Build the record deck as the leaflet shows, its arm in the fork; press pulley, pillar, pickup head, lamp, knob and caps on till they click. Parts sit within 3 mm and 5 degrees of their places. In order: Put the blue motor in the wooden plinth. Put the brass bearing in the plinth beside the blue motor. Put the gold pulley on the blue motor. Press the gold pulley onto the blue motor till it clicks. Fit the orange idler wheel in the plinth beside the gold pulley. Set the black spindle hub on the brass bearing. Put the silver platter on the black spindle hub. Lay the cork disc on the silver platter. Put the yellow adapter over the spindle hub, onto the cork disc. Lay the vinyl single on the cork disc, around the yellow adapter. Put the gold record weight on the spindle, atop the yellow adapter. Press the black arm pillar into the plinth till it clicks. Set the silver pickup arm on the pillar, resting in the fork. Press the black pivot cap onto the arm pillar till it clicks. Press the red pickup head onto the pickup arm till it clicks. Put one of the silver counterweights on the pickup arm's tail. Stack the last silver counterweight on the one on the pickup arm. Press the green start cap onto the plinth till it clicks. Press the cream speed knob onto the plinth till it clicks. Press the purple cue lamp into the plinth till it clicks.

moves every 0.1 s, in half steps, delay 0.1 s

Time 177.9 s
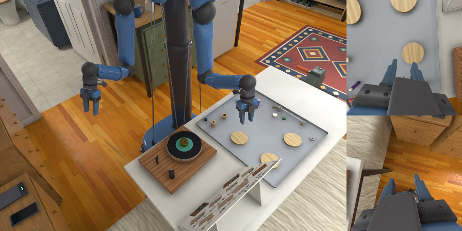C548 R378735473483592465410500543050e416726553 L583753464508598483406502467037e533729532

L594512568507482500500
L594512568509480501500
L594512568508480503500
L592512567509482504500
L592512567508482506500
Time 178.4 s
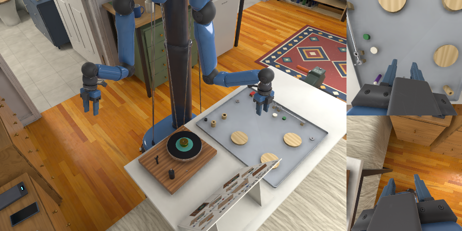C548 R378736473483592465410500543050e416726553 L608757483508599490413502451037e541728529

L591514569509482509500
L591514569510482510500
L587516564509482509500
L579520558505484506500
L558526543503488502500
